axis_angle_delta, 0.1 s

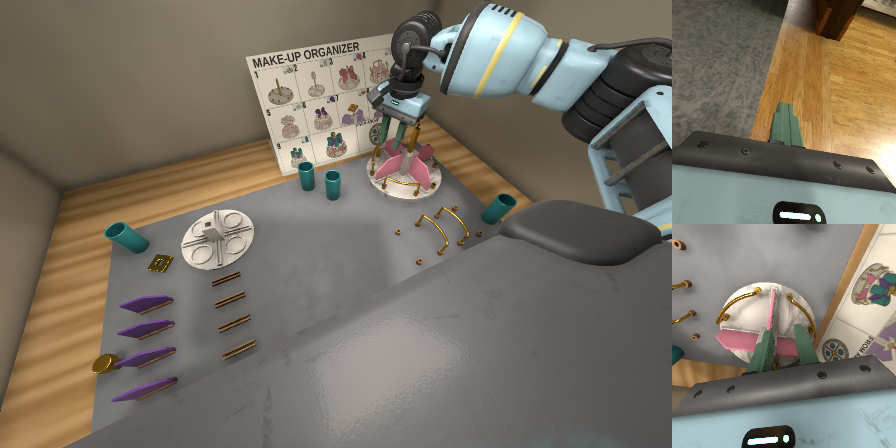R 574 -365 933, 2 2 -100, 90 44 3, 29. L -161 268 388, -82 0 -57, 0 100 0, 0. Base. Head -25 56. Camera 182 -30 1289, 51 -24 -83, -42 -91 0

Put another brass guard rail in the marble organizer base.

right position: -4.9 -1.3 -0.1; rotation: 0.01 0.02 -1.00 24.5
left position: 0.0 0.0 0.0; gripper: 0.0
base: 0.0 0.0 0.0
